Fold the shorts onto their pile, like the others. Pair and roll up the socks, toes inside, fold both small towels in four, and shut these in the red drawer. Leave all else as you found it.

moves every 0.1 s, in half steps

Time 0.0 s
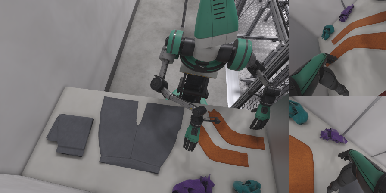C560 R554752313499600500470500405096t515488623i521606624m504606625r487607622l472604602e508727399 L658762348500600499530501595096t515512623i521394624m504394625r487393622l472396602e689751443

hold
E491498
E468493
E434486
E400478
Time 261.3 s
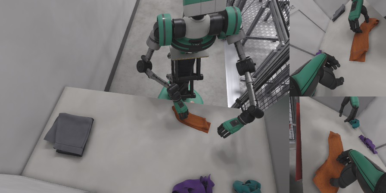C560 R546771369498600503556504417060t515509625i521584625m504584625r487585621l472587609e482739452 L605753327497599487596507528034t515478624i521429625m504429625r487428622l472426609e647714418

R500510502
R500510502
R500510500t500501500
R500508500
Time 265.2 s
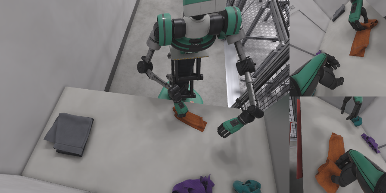C560 R546772369495600507556509418022t514518624i521555626m504555625r487553622l472554609e483739449 L605753327497599487596507528034t515478624i521429625m504429625r487428622l472426609e647714418

R500506502i500492499m500495500r500495500l500495500
Ri500493498m500494500r500495500
Rm500494499
R500508500t502519497i499492497m501497498
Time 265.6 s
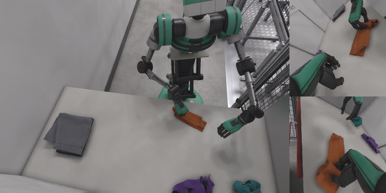C560 R546772369495600507556509418017t514517624i521549625m504549626r487548622l472550609e483739450 L605753327497599487596507528034t515478624i521429625m504429625r487428622l472426609e647714418

Rt503534492i498485493m501494496
Rt505546483i497478488m501491494
Rt506543483m501490495
Rt507541483m502489495
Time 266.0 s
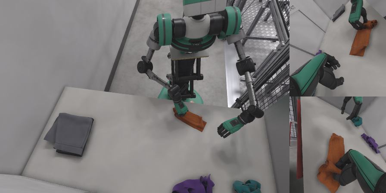C560 R546772369495600507556509418008t513525624i521548625m502548624r487548622l472549609e483739449 L605753327497599486596507527034t515478624i521429625m504429625r487428622l472426609e647714418

R498506500t507542483m503489495
Rt507542482m503489494
Rt507542482
R500508500m502488493
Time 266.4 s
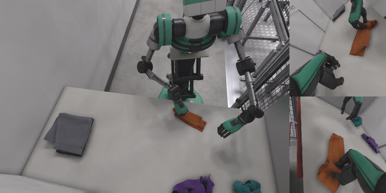C560 R545772369495600507556509418007t513526624i521549625m504548625r487548622l472549609e483739450 L605753327497599487596507527034t515478624i521429625m504429625r487428622l472426609e647714418

hold
hold
Rt506542482
R500506500
hold
hold
hold
R500508500
hold
hold
hold
hold
R500506500
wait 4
R500508500
hold
hold
hold
R498498500495500495500
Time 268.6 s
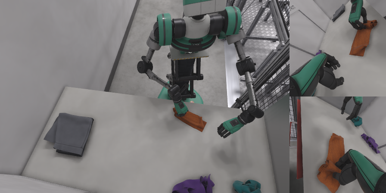C560 R546772369495600507557509418007t513526624i521549625m502548625r487548622l472549609e483739450 L605753327497599486596507527034t515478624i521429625m504429625r487428622l472426609e647714418

R498494502489500492500
R497490504482500487500m503488494
R497482506476500482500
R495480505473500482500
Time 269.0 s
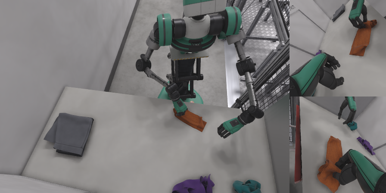C560 R546770369503600496557495418007t513527624i521549625m503549626r487548622l472549609e480739456 L605753327497599487596507527034t515478624i521429625m504429625r487428622l472426609e647714418

R495482505473500482500
R497484504473500482500m502487492
R497486504473500480500
R495488503473500480500
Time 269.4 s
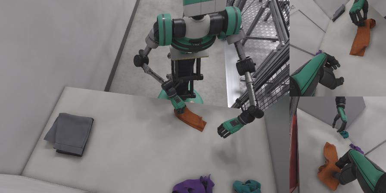C560 R545766369516596477555471421006t513528624i521550625m503549627r487548623l472549609e475738467 L605753327497599487596507528034t515478624i521429625m504429625r487428622l472426609e647714418

R495490505474500482500
R497490506474502482500m502486492
R497492504473502482500
R497494504473500482500
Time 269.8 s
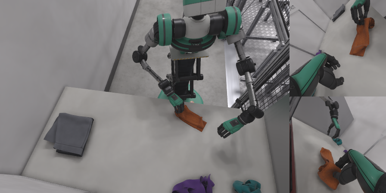C560 R545764369528587459549450429006t513529624i521550626m504550627r487549623l472549609e473737476 L605753327497599487596507528034t515478624i521429625m504429625r487428622l472426609e647714418

R495496503473500482500
R497498504475500480500
R497500504475500480500
R497498504473500482500
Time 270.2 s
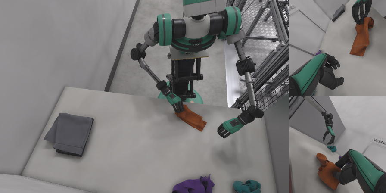C560 R545762369539573444542432440006t513529624i521550626m504550627r487549623l472549609e469733479 L605753327497599487596507528034t515478624i521429625m504429625r487428622l472426609e647714418

R497500506473502482500
R495500503474502482500
R495500503474500482500
R495502505473500482500
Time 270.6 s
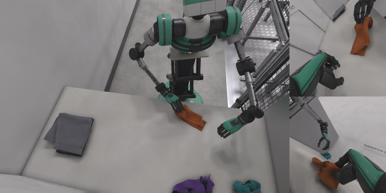C560 R545762370546558433533419452006t513529624i521551626m504551628r487549623l472549609e467732479 L605753327497599487596507528034t515478624i521429625m504429625r487428622l472426609e647714418

R495506509474500482500
R492506515480500485500
R489506519487500490500
R489508517491500495500
